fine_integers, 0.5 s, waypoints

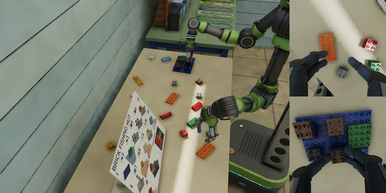R 607 -37 797, 1 -5 -100, 24 -97 6, 26, tips 0 -21 144, 12 22 146, -12 22 146. L 262 548 819, 3 13 -99, 90 -43 -3, 45, tips 0 32 145, 12 -31 146, -12 -31 146. Base. Camera 88 1280 1724, 42 -61 -67, -84 -54 -4
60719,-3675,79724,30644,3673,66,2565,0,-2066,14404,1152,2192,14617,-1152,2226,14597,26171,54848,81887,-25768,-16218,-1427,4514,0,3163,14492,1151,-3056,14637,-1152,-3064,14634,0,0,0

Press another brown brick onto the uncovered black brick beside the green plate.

60672,-3745,79668,30641,3673,67,1074,0,-266,13704,1152,292,13917,-1152,426,13897,23383,57459,82057,-24857,-19223,24,4522,0,3180,14492,1152,-3066,14631,-1151,-3074,14627,-1,4,-1
